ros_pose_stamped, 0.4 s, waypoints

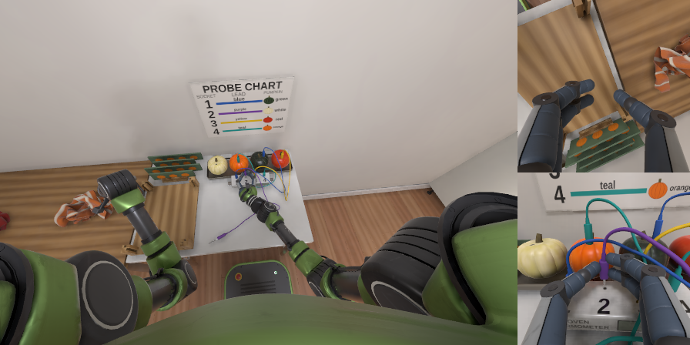R 583 16 937, 100 6 -4, 6 -100 6, 7, tips 0 -12 145, 12 11 146, -12 12 146. L 419 493 1044, 0 20 -98, 45 88 18, 26, tips 0 22 145, 12 -21 147, -12 -21 147. Base. Camera 102 -6 1701, 54 -5 -84, -10 -100 0
right_pose: {position: {x: 0.5830, y: 0.0159, z: 0.9365}, orientation: {x: 0.721, y: 0.043, z: 0.692, w: 0.001}}
right_gripper: {position: 0.0066}
right_thumb: {thumb_x: 0.0000, thumb_y: -0.0121, thumb_z: 0.1450}
right_index: {index_x: 0.0115, index_y: 0.0112, index_z: 0.1462}
right_middle: {middle_x: -0.0115, middle_y: 0.0119, middle_z: 0.1461}
left_pose: {position: {x: 0.4191, y: 0.4925, z: 1.0439}, orientation: {x: -0.229, y: -0.968, z: -0.099, w: 0.024}}
left_gripper: {position: 0.0256}
left_thumb: {thumb_x: 0.0000, thumb_y: 0.0221, thumb_z: 0.1453}
left_index: {index_x: 0.0115, index_y: -0.0206, index_z: 0.1468}
left_middle: {middle_x: -0.0115, middle_y: -0.0206, middle_z: 0.1468}
base: {forward: 0.0000, left: 0.0000, turn_left: 0.000}

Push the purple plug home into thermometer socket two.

right_pose: {position: {x: 0.5830, y: 0.0159, z: 0.9314}, orientation: {x: 0.721, y: 0.043, z: 0.692, w: 0.001}}
right_gripper: {position: 0.0000}
right_thumb: {thumb_x: 0.0000, thumb_y: -0.0025, thumb_z: 0.1415}
right_index: {index_x: 0.0115, index_y: 0.0022, index_z: 0.1429}
right_middle: {middle_x: -0.0115, middle_y: 0.0039, middle_z: 0.1431}
left_pose: {position: {x: 0.4193, y: 0.4926, z: 1.0438}, orientation: {x: -0.229, y: -0.968, z: -0.099, w: 0.024}}
left_thumb: {thumb_x: 0.0000, thumb_y: 0.0216, thumb_z: 0.1461}
left_index: {index_x: 0.0115, index_y: -0.0209, index_z: 0.1469}
left_middle: {middle_x: -0.0115, middle_y: -0.0209, middle_z: 0.1469}
